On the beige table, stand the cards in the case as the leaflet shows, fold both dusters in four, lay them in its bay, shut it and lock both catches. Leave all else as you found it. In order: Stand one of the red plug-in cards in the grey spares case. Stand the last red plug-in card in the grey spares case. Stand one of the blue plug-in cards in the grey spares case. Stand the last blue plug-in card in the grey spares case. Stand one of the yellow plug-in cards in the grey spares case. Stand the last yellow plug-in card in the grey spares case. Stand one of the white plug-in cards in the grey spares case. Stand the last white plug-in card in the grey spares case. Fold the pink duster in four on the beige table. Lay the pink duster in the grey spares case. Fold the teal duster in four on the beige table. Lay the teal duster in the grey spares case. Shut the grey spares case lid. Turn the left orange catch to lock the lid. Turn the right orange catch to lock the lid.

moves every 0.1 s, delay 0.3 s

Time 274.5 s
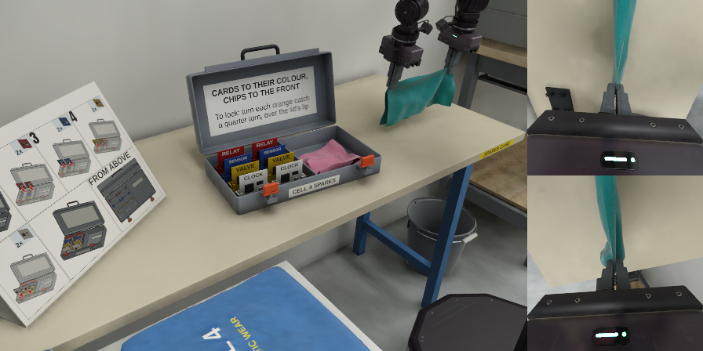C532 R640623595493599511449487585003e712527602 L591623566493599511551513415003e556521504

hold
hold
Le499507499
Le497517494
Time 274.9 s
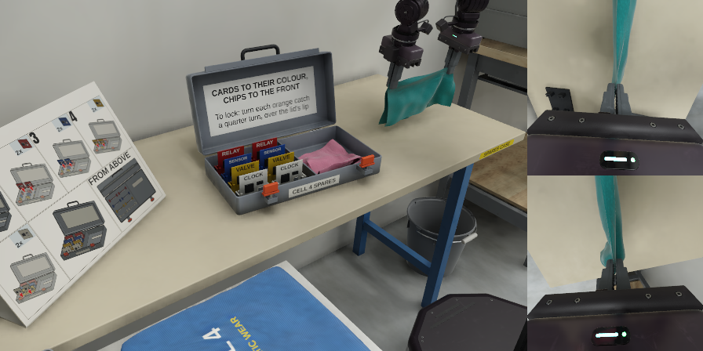C532 R640623595493599511449487585003e712527602 L591623566493599511551513415003e556521504

Le497523492
Le498528492
Le498539488
Le500530491
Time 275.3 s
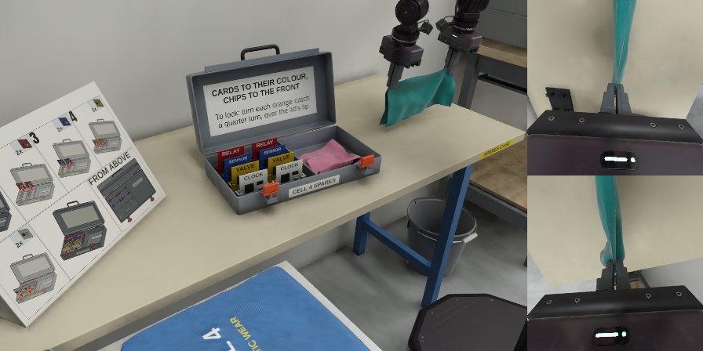C532 R640623595493599511449487585003e712527602 L591623565493599511551513415003e556524503

R501499499 L500499499501500501500e502523494
R502500499501500500500 Le503526493
R503501498502500501500 L501502497502500501500
R503504496503500502500 L502504496503500502500
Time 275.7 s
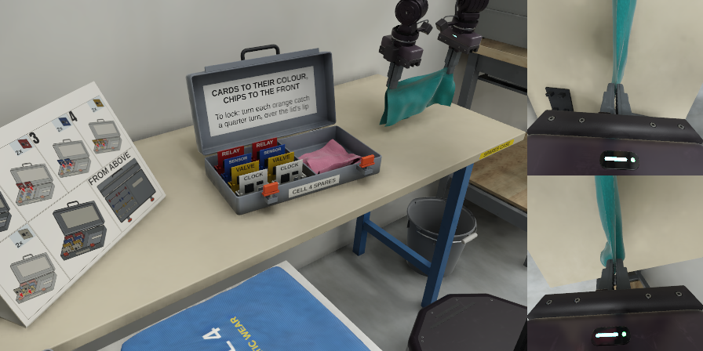C532 R640622595493599511449487585003e712527602 L591622566493599512551514415003e555538499

R504507494505500503500 L503506494505500504500e497496496
R505509493507500504500 L504509492507500505500e497498494
R506510493508500504500 L505510491507500504500e497502491
R506509492508500504500 L505510491507500504500
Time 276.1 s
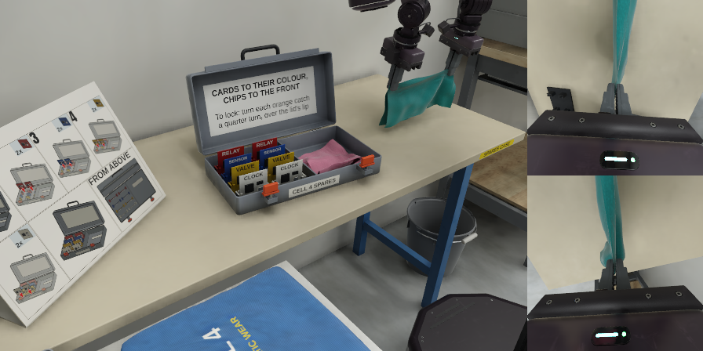C532 R641624594490598516449481584003e713528602 L591624564490598516550519416003e555541496

R506509492507500504500 L504509491507500505500
R507509491506500504500 L505508490507500504500
R507508491506501504500 L505507490506500503500e500508489
R508507490505501503500 L506508489504500503500e500510490
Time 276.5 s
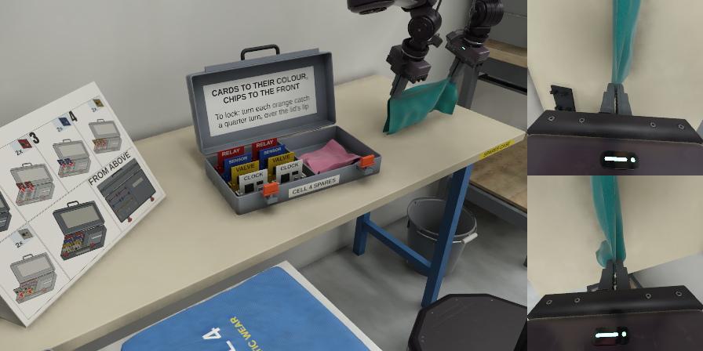C532 R643629591484595527451469581003e715531601 L593629561484595527549531418003e554543492

R508506489504500502500 L506507488504499503500
R508506490504500502500 L506506488504499503500
R508506489505500502500e497505500 L506506488504500503500
R508506489505500502500e496505500 L507506488504500503500
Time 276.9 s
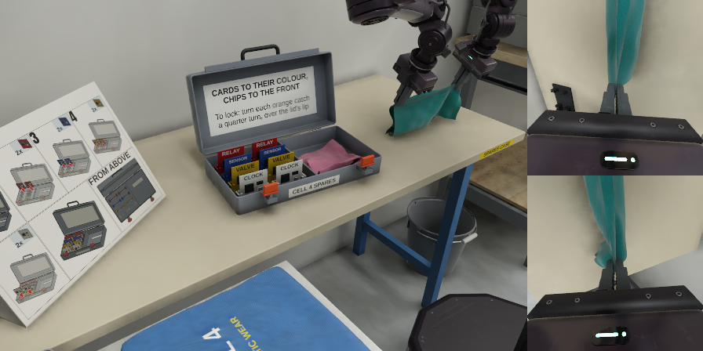C532 R645632586479592534453460579003e716534601 L596632557480592534547539421003e554547487

R507506489504500502500e497507499 L506506487504500503500
R508507489504500502500e498508498 L506506488504500503500
R508507489504500502500e498508498 L506507489504500502500
R508508490504500502500e497508498 L506508489504500502500
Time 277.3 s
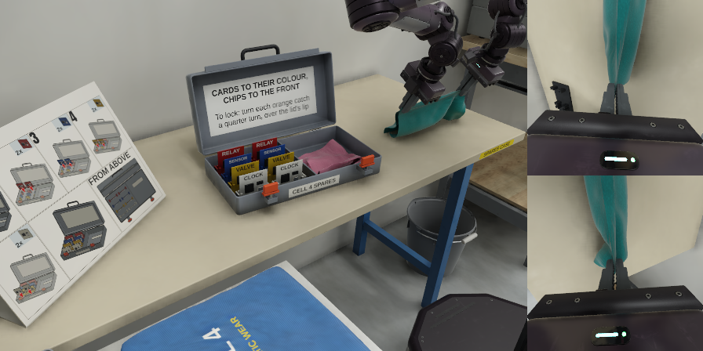C532 R648635582476589539454454576003e715537600 L599635552476589539546546424003e553548483

R507509490503501502500e496508498 L506509489503500502500
R507509490502501501500 L506509489502500502500
R507509491502500501500 L506509490502500502500
R507509491502500501500 L506509490502500501500
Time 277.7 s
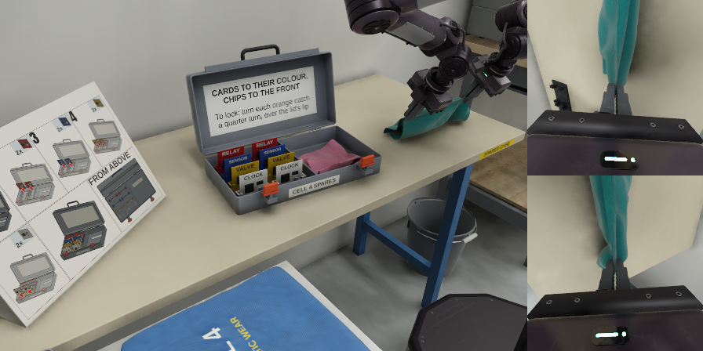C532 R651639577473586544456448574003e714541599 L601639547474586544544551426003e553548481

R507509491502500501500 L506509489502500501500
R507509490503500501500 L506509489503500502500
R507509490503500501500 L505509489
R507509490502500501500 L505509490502499501500
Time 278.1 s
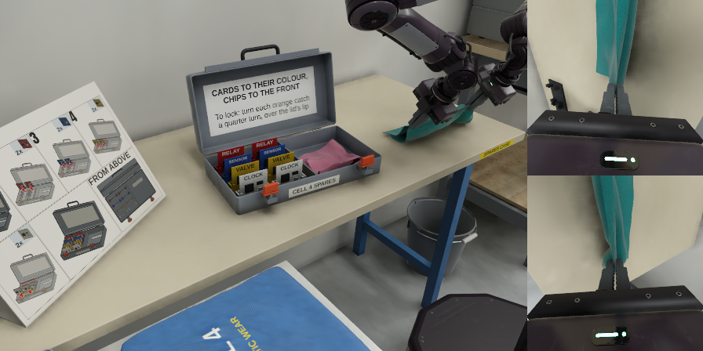C532 R653643573472584546457446572003e712544598 L604643543472584546543554427003e553546485

R507509491501500501500 L505509490502499501500
R507508491501500501500 L505508489
R507507491 L505507490501500501500
R506507490501500500500 L506507490501500501500
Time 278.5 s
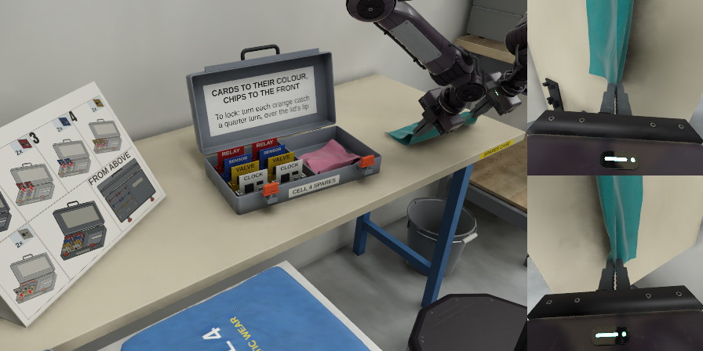C532 R656647569470582549458443570003e709546597 L607647539471582549543557430003e556544495

R506507491502500500500 L508508491501500500500e505513500
R506507491 L506507491501500501500e501525481
R505507490501501501500 L503506489e503529477
R505506490 L502505489502500501500e506527482
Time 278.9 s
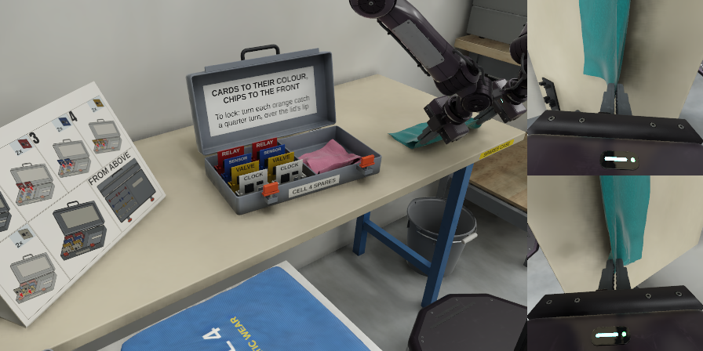C532 R658650566470581550458441569003e706550596 L610650536470582550542558430003e558547500

R506505492 L502504492e508520491
R505504495 L502504494e507511499
R503503498501500500500 L501502497501500501500e504506501
hold
